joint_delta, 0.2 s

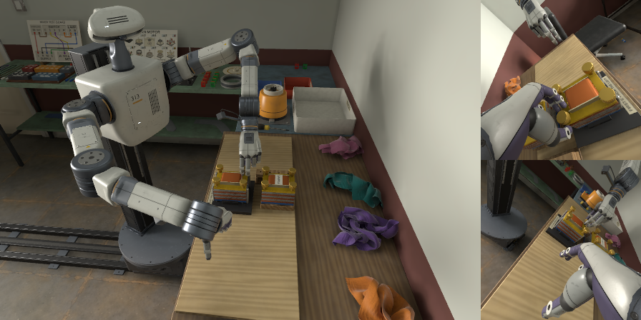R joints 92 34 -94 39 129 -101 -106, 628 -298 143, 0 1 -100, -41 91 1, 96, tips 15 -10 123, 24 103 125, 6 105 125, -10 40 66, -21 39 60. L joints 114 29 -124 100 108 -29 2, 549 26 130, 0 0 -100, -49 87 0, 34, tips 15 -22 124, 24 -71 125, 6 -72 125, -10 -40 66, -21 -39 60. Torso joints 614. Base. Camera 963 -698 807, -41 68 -61, 86 50 -2

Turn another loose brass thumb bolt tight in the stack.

R499500500500500501499500t500500500i500502500m500500500r500500500l500500500 L592435385544356579826501t500500500r500499500l500500500 B500500500
